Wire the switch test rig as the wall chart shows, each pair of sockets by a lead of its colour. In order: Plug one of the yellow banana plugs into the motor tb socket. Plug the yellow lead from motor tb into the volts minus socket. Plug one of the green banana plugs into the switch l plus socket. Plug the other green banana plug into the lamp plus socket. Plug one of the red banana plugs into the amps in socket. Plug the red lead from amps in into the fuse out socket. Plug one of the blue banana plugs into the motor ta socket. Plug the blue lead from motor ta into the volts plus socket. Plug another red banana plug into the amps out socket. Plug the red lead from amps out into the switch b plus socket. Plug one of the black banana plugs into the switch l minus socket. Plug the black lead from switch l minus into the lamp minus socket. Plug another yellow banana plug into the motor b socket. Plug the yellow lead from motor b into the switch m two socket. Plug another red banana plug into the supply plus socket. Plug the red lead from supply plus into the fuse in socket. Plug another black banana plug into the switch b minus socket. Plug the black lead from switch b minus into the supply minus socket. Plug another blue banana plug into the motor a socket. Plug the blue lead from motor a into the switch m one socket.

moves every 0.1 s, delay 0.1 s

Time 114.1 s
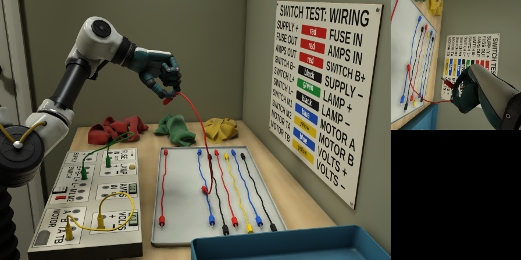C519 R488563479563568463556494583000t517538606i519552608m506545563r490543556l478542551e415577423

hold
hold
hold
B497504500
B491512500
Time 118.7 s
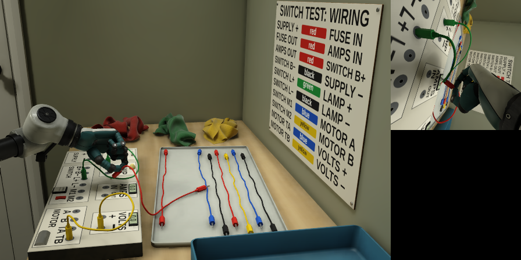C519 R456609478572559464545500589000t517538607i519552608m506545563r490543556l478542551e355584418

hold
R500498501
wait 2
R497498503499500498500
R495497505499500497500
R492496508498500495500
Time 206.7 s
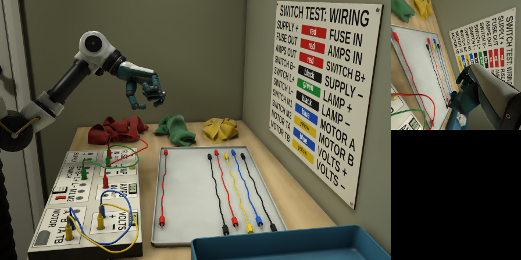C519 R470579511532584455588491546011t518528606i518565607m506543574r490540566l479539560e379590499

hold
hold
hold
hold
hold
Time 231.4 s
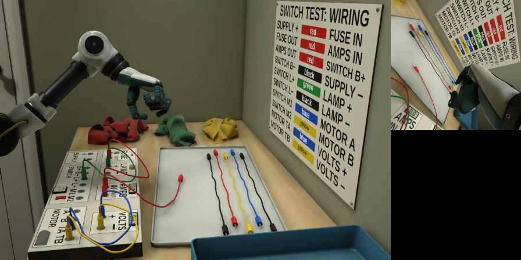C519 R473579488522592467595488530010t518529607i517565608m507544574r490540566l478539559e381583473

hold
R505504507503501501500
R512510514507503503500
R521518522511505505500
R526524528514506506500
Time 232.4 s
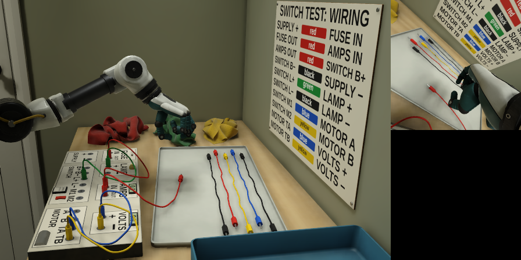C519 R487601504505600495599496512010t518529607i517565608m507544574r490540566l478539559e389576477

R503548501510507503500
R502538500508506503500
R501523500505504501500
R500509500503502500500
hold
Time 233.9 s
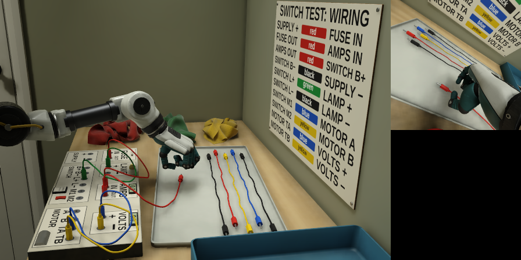C519 R489621505500600509600500502010t518529607i517565608m507544574r490540566l478539559e388577474

R499506500500501500500
R499514501499503500500
R499518502499504500500
R499517502500503500500
R499514501
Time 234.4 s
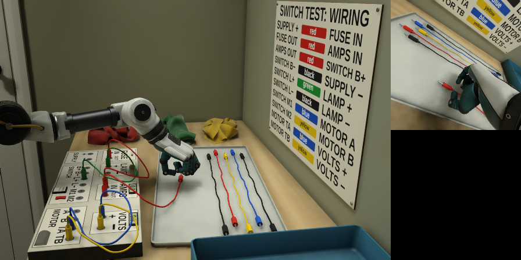C519 R489627505500600508600500498010t518529607i517565608m507544574r490540566l478539559e388577476

R499511500
R499507500
R498504500
hold
hold
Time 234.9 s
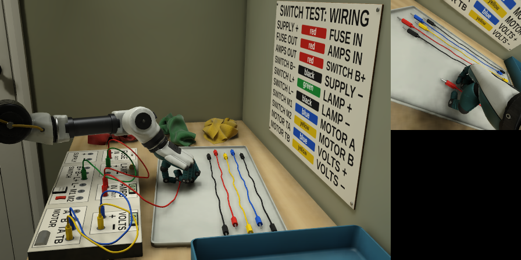C519 R489632505500600509600500498010t518529607i517565608m507544574r490540566l478539559e388576476

R499499500
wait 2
Rt500504499i501495500
hold
Ri501495500
Rt500502500i500495500
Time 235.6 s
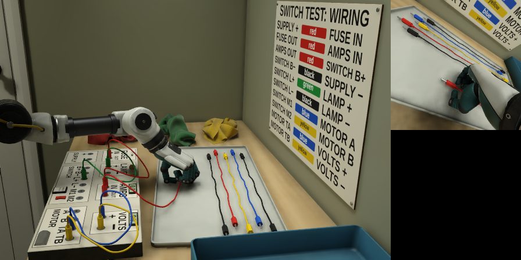C519 R489632505500600509600500498006t518532606i518561607m507544574r490540566l478539559e388576476

Ri500496500
R498498500t500502500i500495500
Rt500503500i501496500
Rt500503500i501496500
Rt500503500i501496500
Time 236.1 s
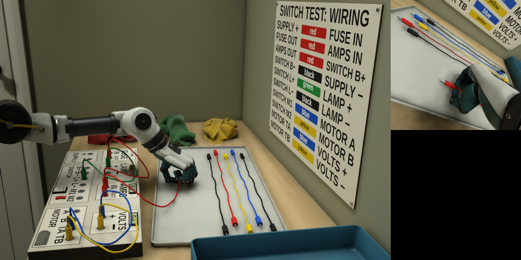C519 R489632505500600509600500498000t518535606i519555608m507544574r490540566l478539559e388577476

Rt500501499i500498499
Rt501507496i501493496m500500497r500501498l501500498
Rt501512493i502489493r500500497
R499497500m500500497r500500497l501500497
R499494500m500500497r500500497
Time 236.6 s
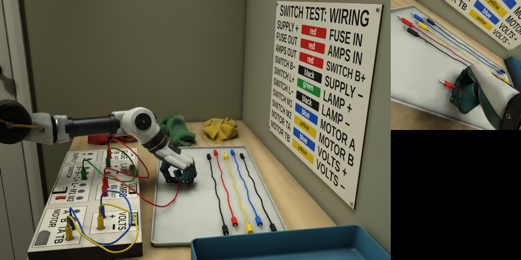C519 R489632505500600509600500498000t518537605i519552607m507544572r490540563l479539557e388577476

R499491500i502490494m500500497r500500497l500500498
R499489500m500500497r500500497l500500498
R499486501m500500497r500500497l500501498
R498481501
R499478501t502511494m500500497r500501498l500501498
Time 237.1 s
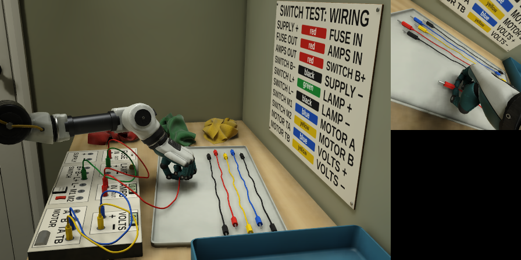C519 R489629505500600508600500498000t518537605i520552607m507544568r490540560l479540554e388577476

R499480500
R499486500m500500497r500501498l500501498
R498492500
hold
Ri502489493m500501499r499502499
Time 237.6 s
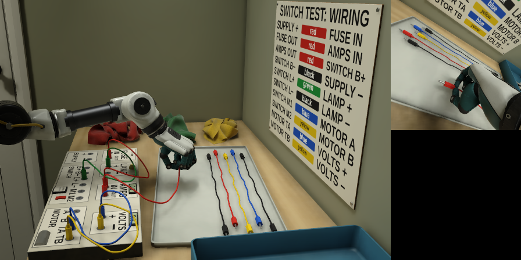C519 R489622505500600509600500498000t518537605i520552607m507544563r490541557l478541551e388577476

hold
R499497500
R497491501499497498500
R494482503499493496500
R489472504498488493500
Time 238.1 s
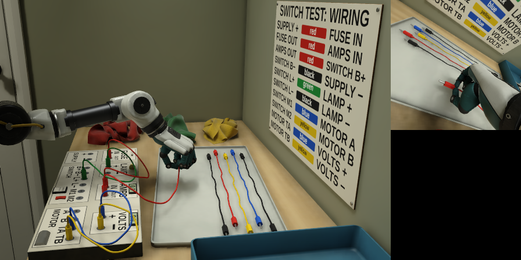C519 R489621505500600508600500499000t518537605i519552607m507545562r490543556l478542551e388577475

R487464505497485491500
R486460505497483490500
R486459505497482490500
R486461505497482491500
R486463506497483491500
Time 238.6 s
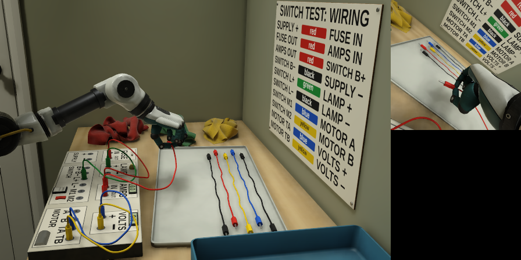C519 R484604507514599505596485524000t518537605i519552607m507545562r490543556l478542551e382583471

R486466506498483491500
R484470506497482491500
R483476505497482491500
R483480506497482490500
R482486507498483490500
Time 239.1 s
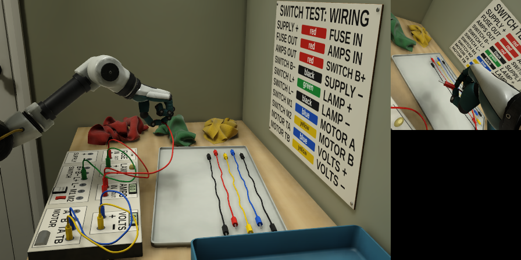C519 R477589510528596507580473553000t518537605i519552607m507545562r490543556l478542551e380586468

R481489508498483491500
R480493508497482491500
R480496507497482490500
R480498507497482490500
R480499507498483491500
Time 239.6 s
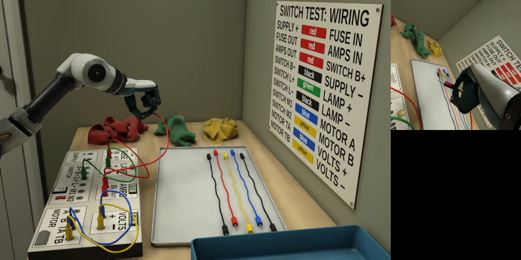C519 R469584514542590513555464575000t518537605i519552607m507545562r490543556l478542551e375590462

R480498508498483491500
R480499508497482491500
R479498508497482490500
R480498508497482491500
R479499508497482491500
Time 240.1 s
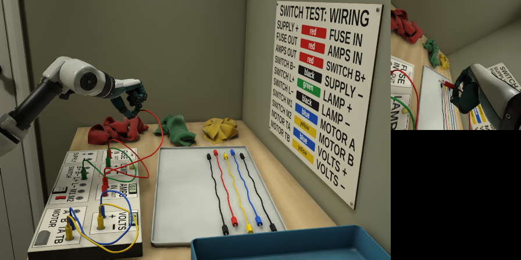C519 R460584518551583522524462589000t518537605i519552607m507545562r490543556l478542551e370592455

R480499508497482491500
R479499507498483490500
R480498507498483490500
R480499507497482491500
R481500508497482491500
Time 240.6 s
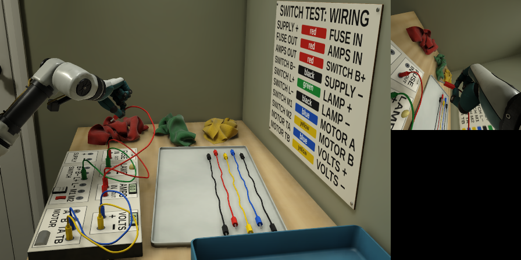C519 R450584522556575535489465593000t518537605i519552607m507545562r490543556l478542551e368593449

R482501508497482491500
R482503507497482491500
R483505506497482491500
R484506506498483490500
R485507506498483490500
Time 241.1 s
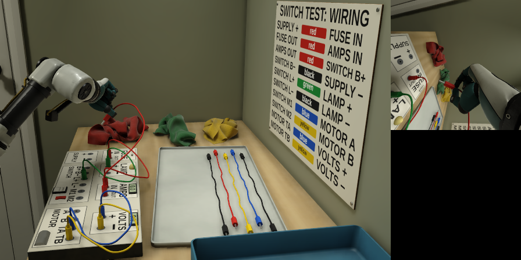C519 R441585526555568548456475586000t518537605i519552607m507545562r490543556l478542551e368593445

R485508506497482491500
R486509505497482491500
R486509505497482491500
R486510505497483491500
R486511505497484491500
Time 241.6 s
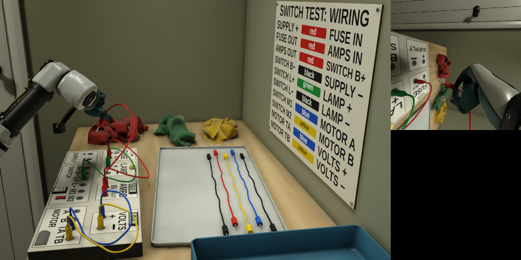C519 R434590529550562561429488570000t518537605i519552607m507545562r490543556l478542551e369593445

R488517502498487493500
R490523498498490495500
R493529494499494497500
R495531492
R496526492
